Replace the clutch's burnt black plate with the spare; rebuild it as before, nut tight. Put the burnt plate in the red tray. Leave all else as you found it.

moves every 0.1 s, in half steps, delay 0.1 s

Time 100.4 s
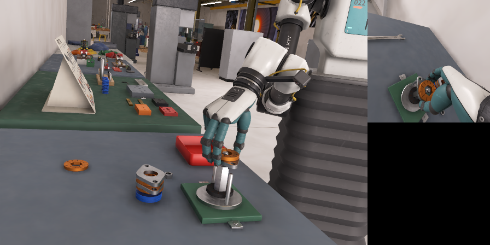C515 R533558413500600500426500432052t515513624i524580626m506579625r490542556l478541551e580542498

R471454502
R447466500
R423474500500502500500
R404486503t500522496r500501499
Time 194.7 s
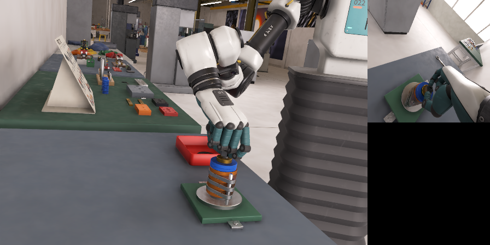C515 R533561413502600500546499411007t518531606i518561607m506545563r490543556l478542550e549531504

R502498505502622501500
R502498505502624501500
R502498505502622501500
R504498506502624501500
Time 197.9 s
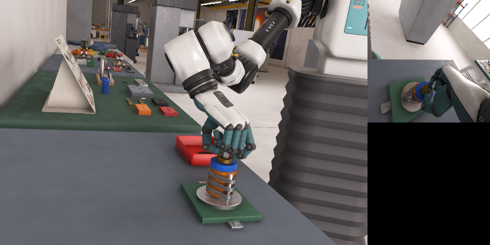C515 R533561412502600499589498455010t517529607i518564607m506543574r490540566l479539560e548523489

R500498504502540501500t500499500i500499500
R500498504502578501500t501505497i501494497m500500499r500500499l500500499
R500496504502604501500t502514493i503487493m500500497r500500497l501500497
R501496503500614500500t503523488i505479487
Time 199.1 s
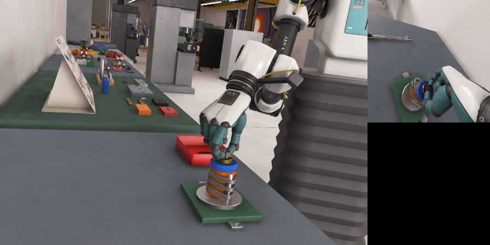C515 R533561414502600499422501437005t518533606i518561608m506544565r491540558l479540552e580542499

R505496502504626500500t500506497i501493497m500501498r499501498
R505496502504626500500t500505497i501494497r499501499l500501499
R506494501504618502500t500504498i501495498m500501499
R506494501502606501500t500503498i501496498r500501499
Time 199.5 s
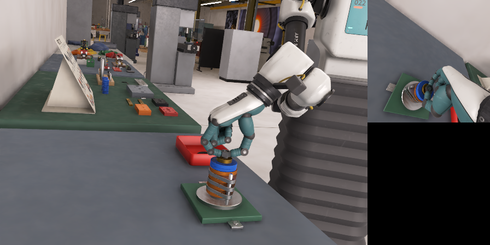C515 R534561414502600500400502505006t518532606i518561608m506544563r490541557l478541551e586537487

R504494502502570501500t500501499i500498499
R504494502500532500500t500499500i499500500r500499500l500499501
Rt500497500i499502500
Rt500495501i500504500
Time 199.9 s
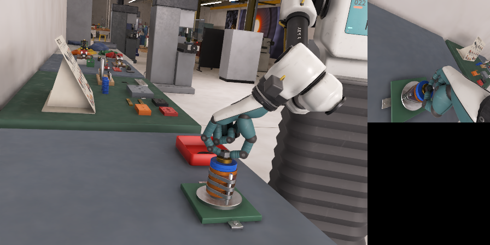C515 R534561414501600500410501544008t518531607i518563608m506545563r490541557l478541551e585530476

Rt500495500i500505499m500499504r500500502l501499502
R502496501m500500506r500501505l501498503
Ri500502500m500500506r500500505l501499505
Rm500500506
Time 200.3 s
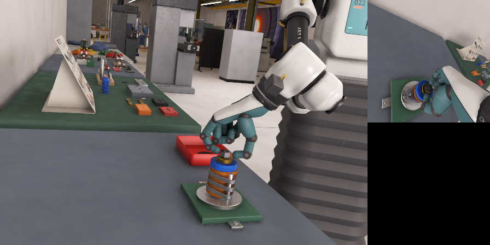C515 R534561414502600500410502544015t518526607i518568607m506544567r490541560l479539554e585530476

Rm500499505r500500502
Ri500499500m500499504r500500502l500500502
R501496503500498500500r500500502
R501496503500482500500m500500501r500500502l500500502
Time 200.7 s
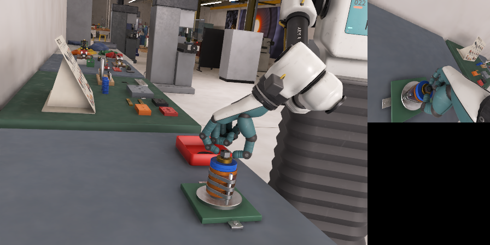C515 R534561414502600500410502544015t518526606i518568608m506543574r490541564l479539558e585530476

R501496503500460500500r500500502
R501496503500426500500
R502498501497398501500
R499498502497382501500
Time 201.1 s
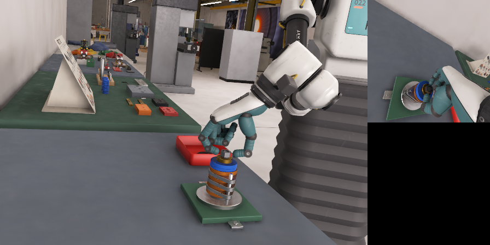C515 R534561414502600500400502502015t518526606i518567608m506543574r490541566l478539559e586536485

R499496502497376501500
R497496501497376501500
R501496498497374501500
R501496498497374501500
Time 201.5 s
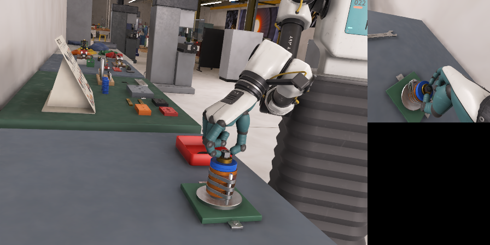C515 R533561414502600500431501428015t518526606i518567608m506543574r490541566l478539559e577542500

R501496498498376499500
R501498498498378499500
R503498499499380497500
R503496497499382497500
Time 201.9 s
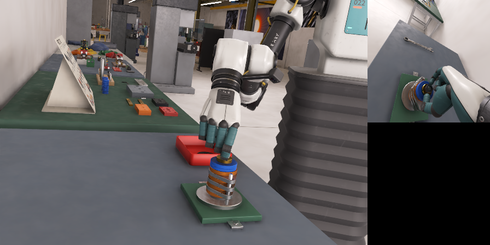C515 R533561413501600500505500400015t518526606i518567608m506543574r490541566l478539559e556537508

R503496497499380497500
R502496496498380499500
R503496499499380497500
R504494500499392497500
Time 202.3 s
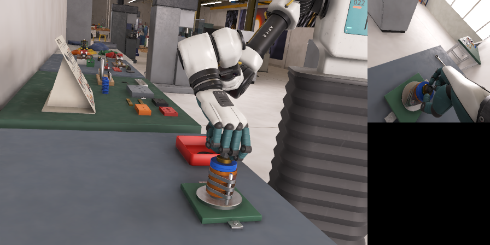C515 R533561413501600500574500433015t518526606i518567608m506543574r490541566l478539559e547527496

R506494501499412497500
R504496500498440499500t500505500i500495500
R503498503
R503498503500502500500
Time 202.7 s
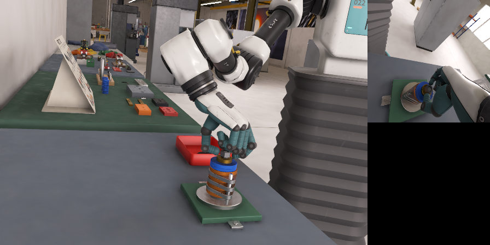C515 R534561412502600499596498471010t518529607i518564608m506543574r490541566l478539559e549520484

R500498504502530501500t500503500i501497500
R499498502502558501500t499499499i500498499
R499498502502588501500t501508496i502490495m500500498r500500499l501500499
R501498503500610500500t502516491i503483490m500500497r500500497l501500497
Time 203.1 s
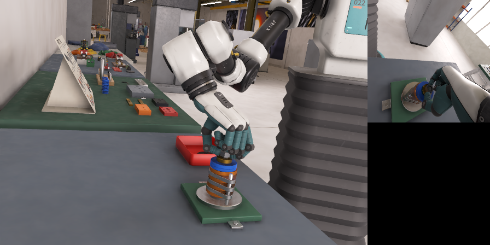C515 R533562412502600500581499441007t517531606i518562607m506543574r490541565l479539559e547525493

R500496504500618500500t503519490i504482489m500500497
R502494505500620500500t503516492i503482490m500500497r500500497
R503494503500622500500t503515493i502484492m500500497r500500497l501501497
R503494503499622502500t502512495i503486494m500500497
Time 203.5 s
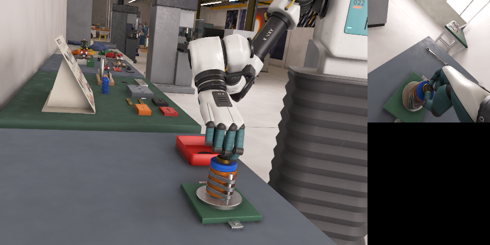C515 R533562413502600500526500403004t518533606i518561607m506543570r490541562l479539556e550533506

R505494504501622503500t501510495i503488494m500500497r500500497
R505496504502622501500t500507496i501491495m500500497r500501497l500500498
R505496502502624501500t501505497i498492496m500500497l500500498
R505496502504626502500t502504498i499494497m500500497r500501497
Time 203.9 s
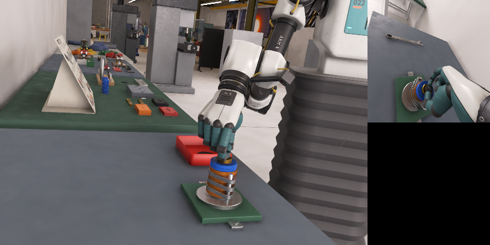C515 R533562413503600499440501420005t518532606i518561608m506543566r490541558l479540553e574542503

R505496502504626502500t501503498m500501498l500501499
R505496502504628502500t500502499i501495498m500501498r499501498l500501499
R506496501504628502500t500502498m500501499
R506494501504622502500r499501499l500501499
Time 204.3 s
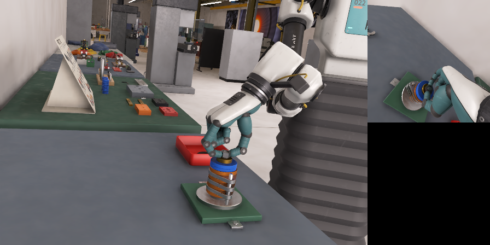C515 R533562414502600499402502481006t518532607i518561608m506544563r490542556l479541552e585539492

R506494501504602502500r500501500
R504494500502574501500t500502499i500496499
R504494502502540501500t500501500i500498500
R504494502500508500500t500499500i500501500r500499500l500499501
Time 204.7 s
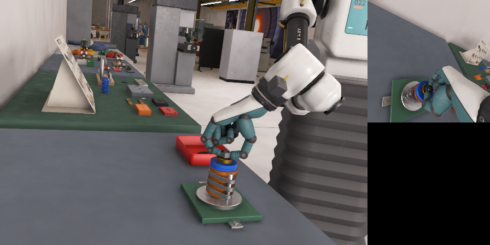C515 R534562414501600499410501543007t518531607i518561608m506545563r490543556l478542551e585530476

R504494502501468498500t500497501i500503500
R502496501501430498500t500495500i500505499
R501496503500400500500t500495500i500505499m500499505r500498503l501498502
R498498504497384501500t499498499i499504499m500498507r500499506l501499505
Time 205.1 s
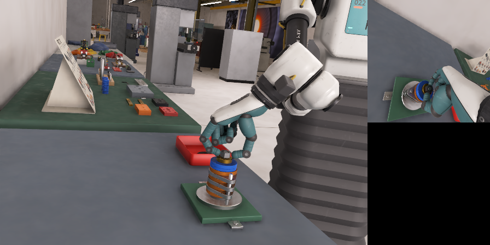C515 R534561414502600500401502516013t518527607i518566608m506545563r490542557l478541552e586533480

R499496502497376501500i499501500m500498508
R497496501497374501500m500500506r500500503l500500503
R498496499497376501500m500501504r500500502l501499502
R501498498497378501500r500500502l500500502
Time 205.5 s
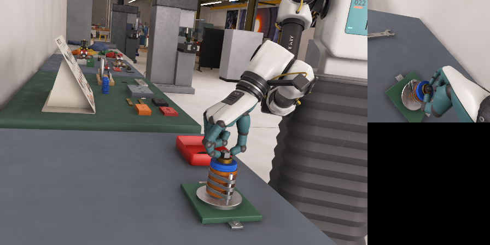C515 R533561414502600500427501432014t517526606i517568608m506543573r490540563l478539557e578542499

R503498497498380499500r500500502
R503496499498378499500m500500501r500500502l500500502
R501496498498380499500r500500502
R501496498498380499500
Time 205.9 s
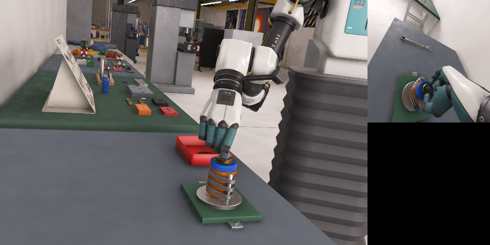C515 R533561413501600500488500401014t517526606i517568608m506543574r490540565l478539559e563540507

R502498496499380497500
R503496497499382497500
R503496499499388497500
R504496500499396497500t500501500i500499500
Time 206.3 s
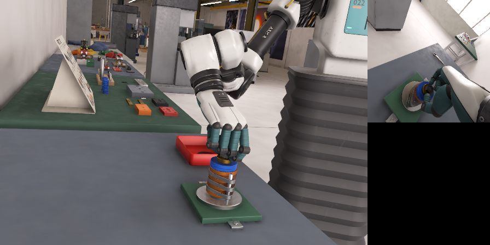C515 R533561413501600500569499428014t517527606i517568608m506543574r490541566l478539560e547528498

R504496500499424497500t501505500i501495500
hold
R501498503500512500500t500504500i500495500
R500498504502554501500t500498499i500499499
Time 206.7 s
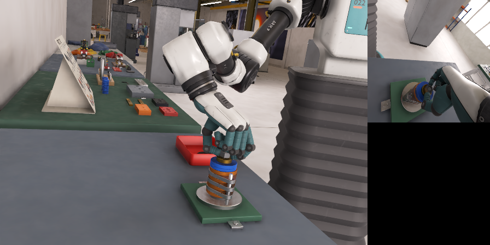C515 R533561412502600500589498454009t518530607i518563608m506543574r490541566l478539560e548523489

R499498506502588501500t501508496i502491495m500500498r500500499l501501499
R500498504502608501500t502517491i503484490m500500497r500500497l501500497
R501496503500618500500t503522489i504480487m500500497
R503494503500620500500t502518491i503481489m500500497r500500497l501500497
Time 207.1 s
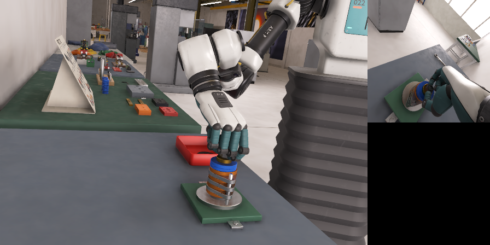C515 R533562413502600501550500413005t517533605i519561606m506543572r490541564l479539558e548530502

R503494503499622502500i503482491m500500497r500500497l501500497
R503494503501622503500t502515493i502483492m500500497
R504494502502622501500t502513494i502486493m500500497r500500497l500500498
R504496502502622501500t502511494i501487493m500500497l500500498
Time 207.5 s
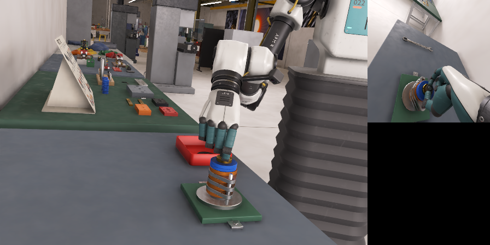C515 R533562413502600500473500404004t517533606i521561608m507544568r490540561l479539555e561539508

R505496502502622501500t502508496i498490495m500500497r500501497
R505496502504626502500t503507496i498492496m500500497l500501498
R505496502504626502500t501505497i500493497r500501498
R505496502504628502500t500504497i501494497m500501498
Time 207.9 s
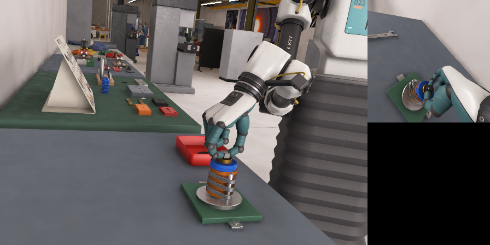C515 R533562414503600499407502463005t519532606i518561608m507544564r490541557l479540552e584540493

R505496502504624502500t500504498i501495498r499501499l500501499
R505496502504614502500i501495498m500501499
R505494502504590502500t500502499i501497499r500501499
R504494502502552501500t500501500i500499500r501500500
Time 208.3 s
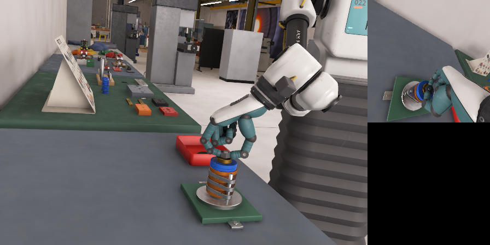C515 R534562414502600500407502535007t519532607i518562608m507545563r490542557l478541551e586531478

Rt500499500i499501500m500499501l500499501
Rt500496501i499503500r500499501
Rt500495500i499505499
hold
